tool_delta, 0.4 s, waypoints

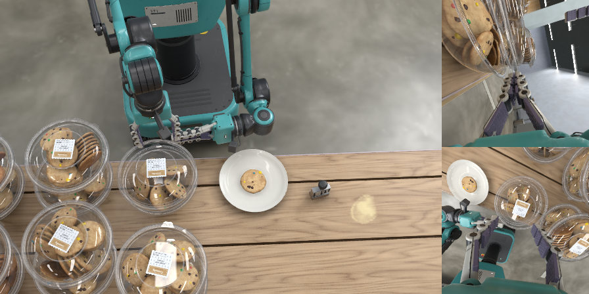R -151 1138 623, 0 100 -2, -97 0 -23, 76. L -118 1324 724, -97 -4 -25, 3 -100 7, 0. Camera 1435, 0 89 47, 100 0 0

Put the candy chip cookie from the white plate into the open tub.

R507454506501503488524 L503553469498506505500
